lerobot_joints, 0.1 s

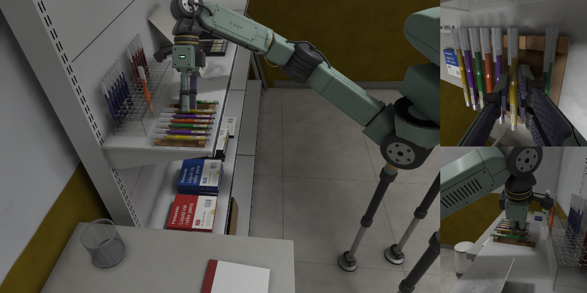R joints 54 111 -66 51 -56 107 33, 792 -155 260, 16 50 -85, -26 -81 -53, 11. Torso joints 589. Base. Camera 786 532 728, -8 -73 -68, -98 17 -7
{"j1.pos": 54.4, "j2.pos": 110.9, "j3.pos": -66.0, "j4.pos": 50.6, "j5.pos": -56.2, "j6.pos": 107.0, "j7.pos": 32.5, "grip.pos": 9, "t1.pos": 589.5, "forward.pos": 0.0, "left.pos": 0.0, "turn_left.pos": 0.0}

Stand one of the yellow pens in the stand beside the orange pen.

{"j1.pos": 54.4, "j2.pos": 110.9, "j3.pos": -66.0, "j4.pos": 50.6, "j5.pos": -56.2, "j6.pos": 107.0, "j7.pos": 32.5, "grip.pos": 6, "t1.pos": 589.5, "forward.pos": 0.0, "left.pos": 0.1, "turn_left.pos": 0.0}
